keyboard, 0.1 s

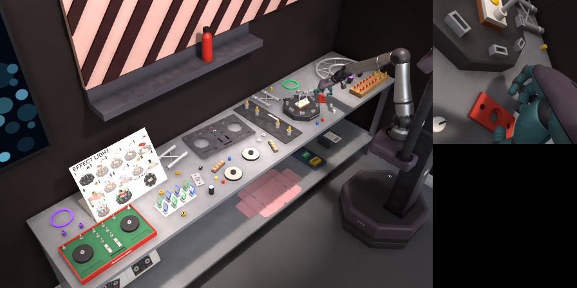R 672 1549 2195, 1 98 20, -100 0 5, 31, tips 16 16 108, 16 79 108, 6 44 74, -10 40 66, -22 39 60. Base. Camera 1588, -1 67 75, 100 1 0

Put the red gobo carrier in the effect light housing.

> d1 f5 x1
